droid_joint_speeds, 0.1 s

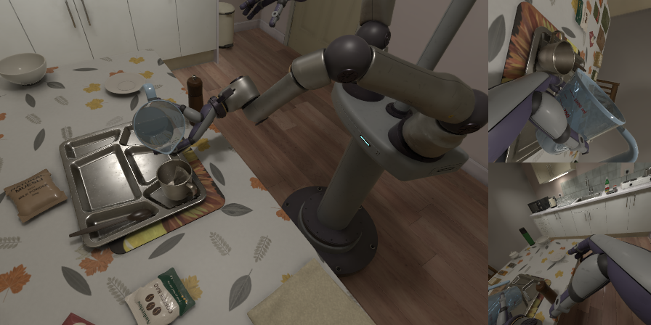R joints -30 1 124 92 -54 -15, 455 -194 1076, 73 31 -61, 37 -93 -3, 106, tips 16 -12 136, 28 115 137, 6 116 138, -18 116 134. L joints -18 70 85 -134 59 -79, 772 22 890, 98 -13 17, -22 -61 76, 106, tips 16 10 136, 29 -120 134, 5 -113 138, -17 -113 134. Camera 738 618 1379, -22 -64 -74, -96 26 7

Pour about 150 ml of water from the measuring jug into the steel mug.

[0.01, 0.00, 0.00, 0.00, 0.01, 0.00, 0.00, 0.000, 0.000, 0.000, 0.000, 0.000, 0.000, 0.000, 0.000, 0.000, 0.000, 0.000, 0.000, 0.06, 0.01, 0.04, -0.24, 0.01, 0.46, 0.10, 0.000, 0.000, 0.000, 0.000, 0.000, 0.000, 0.000, 0.000, 0.000, 0.000, 0.000, 0.000]
